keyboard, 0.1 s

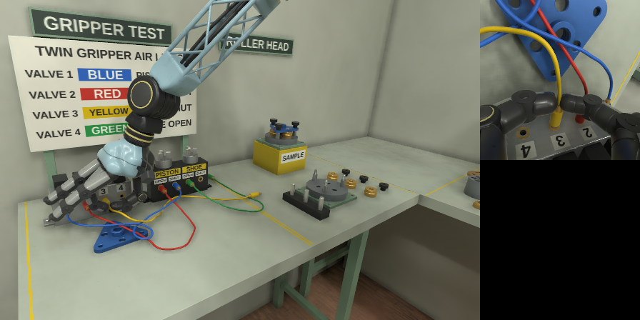R -287 336 583, -40 91 -12, -67 -38 -64, 1, tips 0 -15 158, 30 107 170, 0 9 160, -30 107 171. Camera 369, 2 33 95, 100 -5 0

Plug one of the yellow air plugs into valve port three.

> a1 w1 x1 index 0 -2 1
